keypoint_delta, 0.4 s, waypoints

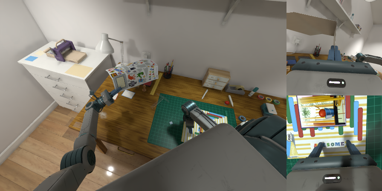R 337 807 384, 32 94 -13, -31 -2 -95, 80. L -152 580 538, 79 -33 52, 45 -26 -85, 0. Head -26 50. Camera 836, 0 77 64, 100 0 0

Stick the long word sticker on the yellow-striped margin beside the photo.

R506512516501499504501503504 L500500500498501504502499496
